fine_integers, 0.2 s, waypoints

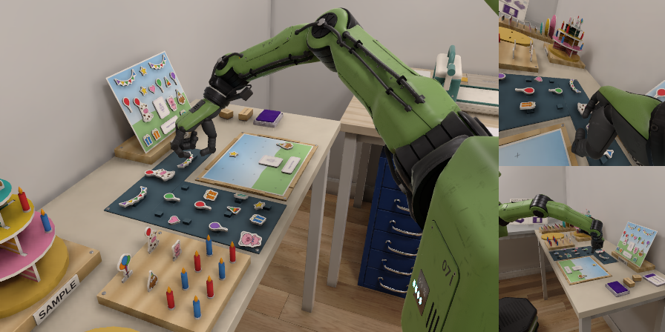R 477 -546 38, 1 17 -99, 88 46 9, 12, tips 18 28 106, 18 66 108, 6 44 74, -10 40 66. Base. Camera 285 302 522, 6 -86 -51, -100 -7 -1
47685,-54592,3792,-15722,-26167,-2296,1219,1759,2752,10640,1776,6580,10786,641,4362,7415,-972,4049,6591,0,0,0

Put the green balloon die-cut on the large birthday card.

49399,-50462,3792,-15643,-26270,-2285,1192,1763,2743,10654,1770,6574,10869,642,4374,7357,-970,4049,6601,-4,0,-1
